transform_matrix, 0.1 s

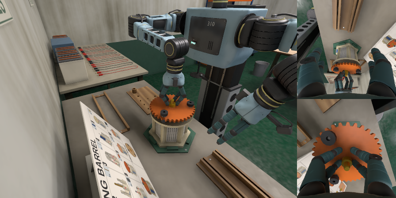R 349 91 183, 1 0 -100, -86 50 0, 17, tips 19 -17 130, 19 16 130, -19 20 131, -19 -19 131. L 319 331 215, 7 -42 -91, 98 17 0, 112, tips 19 66 131, 19 -66 131, -19 -66 131, -19 66 131. Base. Camera 704 511 538, -42 -73 -54, -86 50 -1
right matrix: -0.504 -0.864 0.006 0.349 -0.864 0.504 0.004 0.091 -0.007 -0.004 -1.000 0.183; gripper: 0.017; thumb: 0.019 -0.017 0.130; index: 0.019 0.016 0.130; middle: -0.019 0.020 0.131; ring: -0.019 -0.019 0.131
left matrix: -0.158 0.985 0.073 0.319 0.892 0.174 -0.417 0.331 -0.423 -0.001 -0.906 0.215; gripper: 0.112; thumb: 0.019 0.066 0.131; index: 0.019 -0.066 0.131; middle: -0.019 -0.066 0.131; ring: -0.019 0.066 0.131
base: 0.000 0.000 0.000

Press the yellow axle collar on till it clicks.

right matrix: -0.504 -0.864 0.007 0.349 -0.864 0.504 0.004 0.091 -0.007 -0.004 -1.000 0.185; gripper: 0.016; middle: -0.019 0.017 0.130; ring: -0.019 -0.016 0.130
left matrix: -0.158 0.985 0.074 0.318 0.892 0.174 -0.417 0.330 -0.423 0.000 -0.906 0.215
